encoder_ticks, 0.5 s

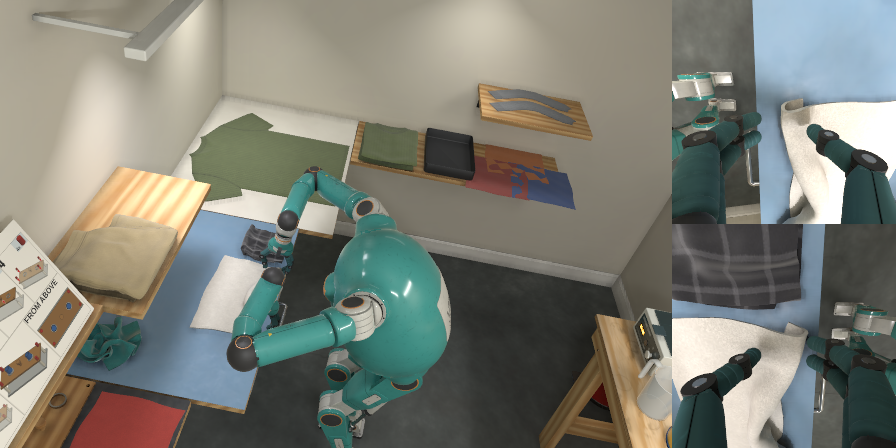R joints 81 66 -56 137 74 -94 -93, 384 -163 835, 13 0 -99, -99 0 -13, 50, tips 0 -34 146, 12 33 147, -12 33 147. L joints 97 60 -72 135 -105 89 97, 375 115 835, 14 0 -99, 99 -1 14, 50, tips 0 34 145, 12 -33 147, -12 -33 147. Torso joints 402. Base. Camera 144 1332 2351, 2 -77 -64, -98 -14 13
2972,2797,1407,3601,2896,977,985,50,0,-34,146,12,33,147,-12,33,147,3147,2726,1224,3589,859,3055,3155,50,0,34,145,12,-33,147,-12,-33,147,402,0,0,2048

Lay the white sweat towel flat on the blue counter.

2978,2796,1411,3592,2905,975,978,69,0,-46,146,12,45,147,-12,45,147,3152,2724,1229,3578,870,3056,3147,69,0,46,145,12,-46,147,-12,-45,147,402,0,0,2048
